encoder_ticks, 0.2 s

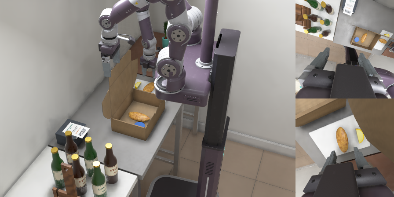R joints 23 51 43 101 1 -14 -98, 285 -283 103, -1 0 -100, 96 -27 -1, 57. L joints 8 -11 11 126 1 53 -9, 302 222 497, 0 -1 -100, 0 -100 1, 94. Torso joints 978. Base. Camera -228 1487 1443, 22 -74 -63, -96 -28 0
2304,2625,2535,3198,2064,1887,929,57,2143,1922,2178,3487,2054,2653,1949,94,978,0,0,2048

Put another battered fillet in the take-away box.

2309,2624,2537,3200,2052,1881,935,57,2143,1922,2178,3487,2054,2653,1949,94,978,0,0,2048
